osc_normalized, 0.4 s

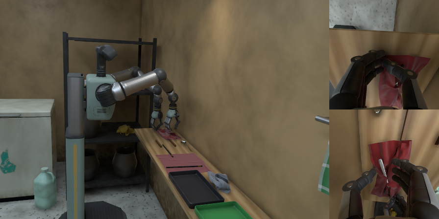R 586 16 77, 5 0 -100, -98 -20 -5, 35, tips 0 -27 145, 23 26 147, 0 26 147, -23 26 147. L 514 198 19, 1 0 -100, 100 -2 1, 0, tips 0 5 142, 23 -6 145, 0 -11 147, -23 -6 145. Base. Camera -91 -1903 691, 29 93 -23, 96 -29 6

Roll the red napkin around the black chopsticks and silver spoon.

[-0.056, 0.009, 0.007, -0.005, 0.028, 0.051, 0.32, 0.000, -0.025, 0.001, 0.000, 0.015, 0.000, 0.000, 0.018, 0.000, 0.000, 0.016, 0.000, -0.036, -0.002, 0.035, 0.000, 0.000, 0.000, 1.00, 0.000, 0.000, 0.000, 0.000, -0.007, 0.006, 0.000, 0.000, 0.000, 0.000, 0.000, 0.000, 0.000, 0.000, 0.000]
